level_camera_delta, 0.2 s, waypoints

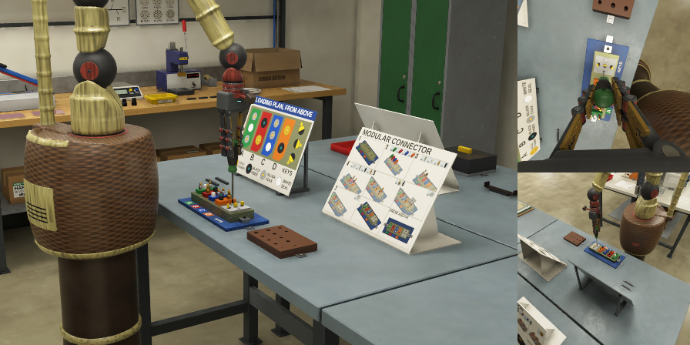R -78 502 2142, -1 100 0, -72 -1 -70, 31. Base. Camera 725, 0 26 97, 100 0 0

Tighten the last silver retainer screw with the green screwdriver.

R499504500500506499469
